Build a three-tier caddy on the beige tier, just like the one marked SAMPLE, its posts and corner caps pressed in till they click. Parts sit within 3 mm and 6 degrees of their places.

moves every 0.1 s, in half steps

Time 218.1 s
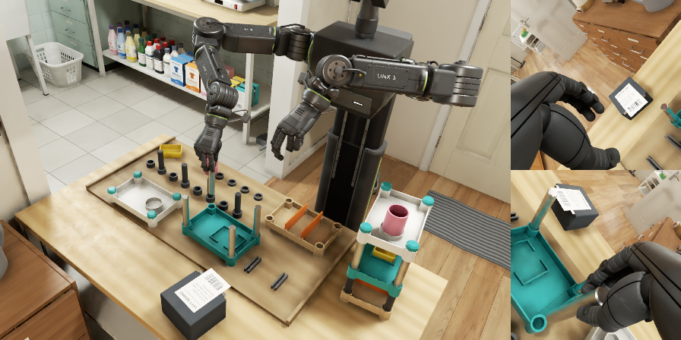C537 R476685504500600500464500407011t513526605i521549606m506551605r491536547l482535543e467625598 L522637458500600500578500563040t513487604i520435605m505434606r491466556l482467550e617600478

hold
hold
R502518501
R503536499
R502552501
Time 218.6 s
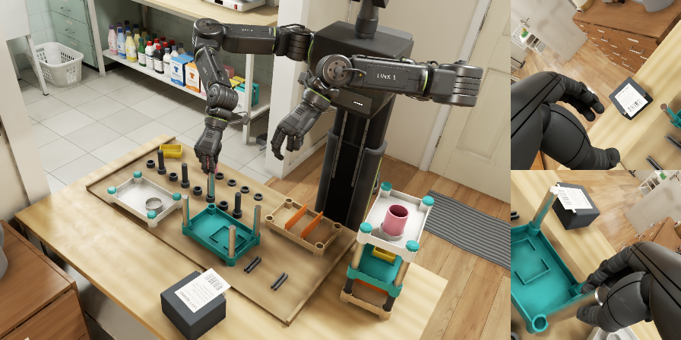C537 R476688504500600500464500407011t513526605i521549606m506551605r491536547l482535543e467626597 L522637458500600500578500563040t513487604i520435605m505434606r491466556l482467550e617601478

R502556501
R501548503500500500500
R502534501
R501520503
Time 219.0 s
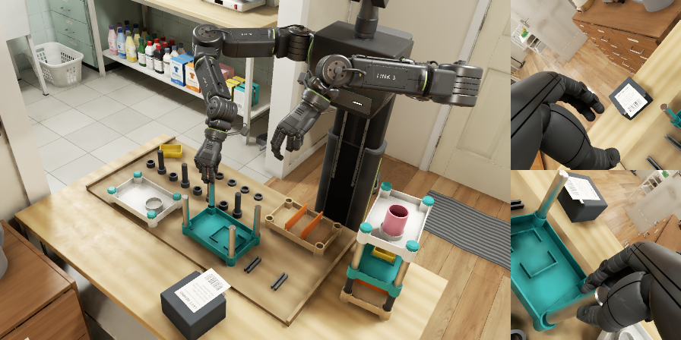C537 R476697504500600500464500407011t513526605i521549606m506551605r491536547l482535543e467631596 L522637458500600500578500563040t513487604i520435605m505434606r491466556l482467550e617600478

R502512501
R502512501
R502514501
R501514503e501502492
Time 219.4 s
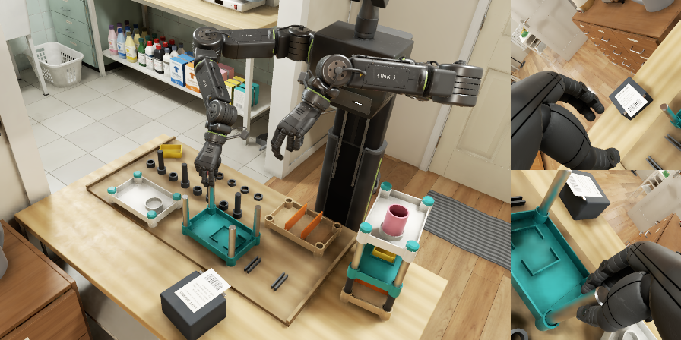C537 R476700504500600500464500407011t513526605i521549606m506551605r491536547l482535543e467632595 L522637458500600500578500563040t513487604i520435605m505434606r491466556l482467550e617600478

R503514503
R504510501
hold
R502500501
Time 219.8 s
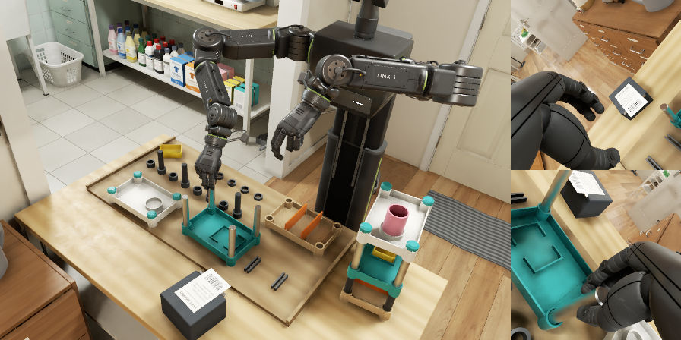C537 R476702504500600500464500407011t513526605i521549606m506551605r491536547l482535543e467632595 L522637458500600500578500563040t513487604i520435605m505434606r491466556l482467550e617600478

hold
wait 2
R501484503t501515495r500501500
R501466503
R502450501
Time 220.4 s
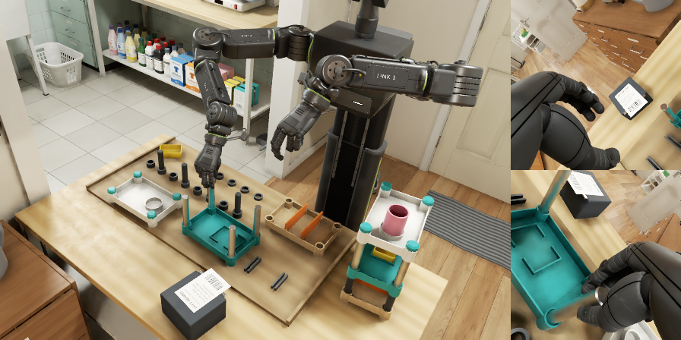C537 R476700504500600500464500407011t513526605i521549606m506551605r491536547l482535543e467631595 L522637457500600500578500563040t513487604i520435605m505434606r491466556l482467550e617600478

R502444501
R504444501
R504444501
R502450501
